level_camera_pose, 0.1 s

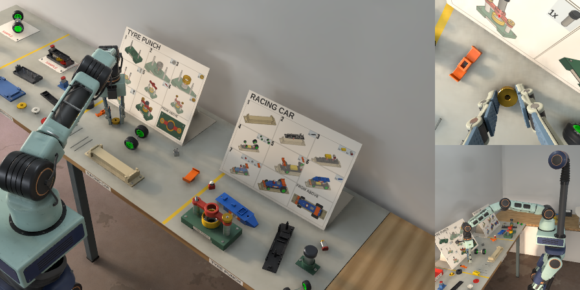R -356 1391 1687, -1 100 0, 99 1 14, 31. Base. Camera 1414, 1 67 74, 100 -2 0
R411848672499600500599501514031 B500500500

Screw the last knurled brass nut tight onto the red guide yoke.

R411847672499600500599501514020
